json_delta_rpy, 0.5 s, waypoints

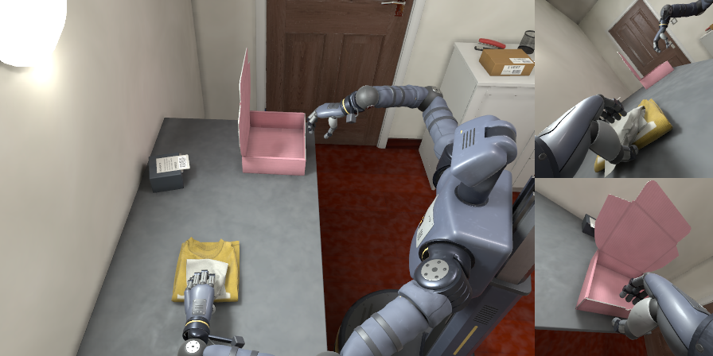R 524 -287 965, 17 0 -98, 98 1 17, 39, tips 15 20 124, 21 74 125, 4 74 125, -13 75 122, -28 76 109. L 624 362 847, 27 -61 -74, -30 68 -67, 58, tips 15 -10 125, 21 -83 125, 4 -83 125, -12 -84 122, -28 -86 110. Base. Camera 255 853 1879, 27 -66 -70, -92 -39 1

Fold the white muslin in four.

{"right": {"position": {"x": 0.1, "y": -0.2, "z": -0.1}, "thumb": {"thumb_x": 0.1, "thumb_y": 0.0, "thumb_z": 0.0}, "index": {"index_x": -0.1, "index_y": -0.8, "index_z": 0.0}, "middle": {"middle_x": 0.1, "middle_y": -0.8, "middle_z": -0.1}, "ring": {"ring_x": 0.0, "ring_y": -0.2, "ring_z": 0.0}, "little": {"little_x": 0.1, "little_y": 0.2, "little_z": 0.0}}, "left": {"position": {"x": 4.6, "y": 2.9, "z": 11.6}, "grip": 0.61, "thumb": {"thumb_x": 0.1, "thumb_y": 0.1, "thumb_z": 0.0}, "index": {"index_x": -0.1, "index_y": 0.0, "index_z": 0.0}, "middle": {"middle_x": 0.0, "middle_y": -0.2, "middle_z": 0.0}, "ring": {"ring_x": 0.0, "ring_y": -0.2, "ring_z": 0.0}, "little": {"little_x": 0.4, "little_y": 0.5, "little_z": 0.0}}}
